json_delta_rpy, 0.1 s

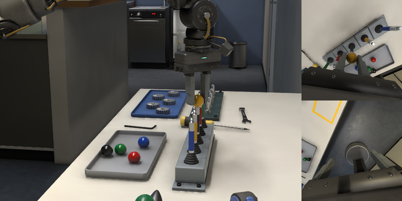R 457 18 272, 0 0 -100, 0 -100 0, 110. L 534 591 160, 0 0 -100, -4 -100 0, 31. Camera 1467 -194 456, -80 55 -24, 57 82 -1

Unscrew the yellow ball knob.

{"left": {"position": {"x": -0.1, "y": -0.5, "z": 0.0}, "rotation": {"roll": 0.0, "pitch": 0.0, "yaw": 12.0}, "grip": 0.00}}
